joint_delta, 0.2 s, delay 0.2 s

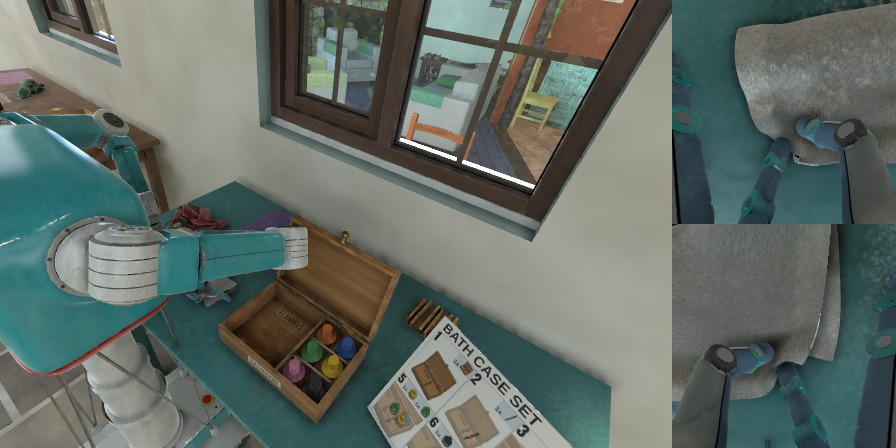R joints 66 24 -100 121 51 -76 -95, 231 -62 17, 5 4 -100, -84 -54 -6, 8, tips 0 -21 124, 93 0 112, 0 1 126, -96 0 108. L joints 68 41 -105 127 -131 66 54, 260 141 17, 5 -6 -100, 54 -84 8, 11, tips 0 23 124, 93 0 112, 0 -1 126, -96 0 108. Torso joints 511. Base. Camera -80 -699 811, 67 42 -61, 59 -80 10

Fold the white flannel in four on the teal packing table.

R499499498496500501498492t500526486i495500504m500469472r506500505 L498498499495501499499489t500475486i496500503m500531472r506500505 B500500500
